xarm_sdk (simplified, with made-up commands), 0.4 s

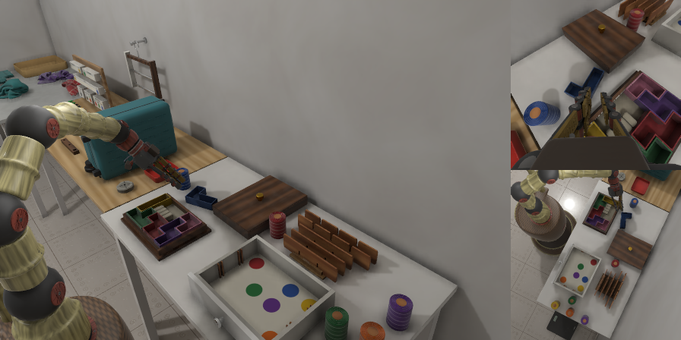R 602 217 117, 42 -46 -78, -73 -68 0, 20. Base. Camera -39 -839 880, 60 60 -52, 68 -73 -6
arm.set_servo_cartesian([601.6, 216.6, 116.9, 179.8, -38.4, -47.0])
arm.set_gripper_position(129)
base.move(0.0, 0.0, 0.0)

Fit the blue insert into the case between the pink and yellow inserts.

arm.set_servo_cartesian([626.7, 199.1, 116.5, 179.9, -38.4, -64.9])
base.move(0.2, 0.2, 0.0)
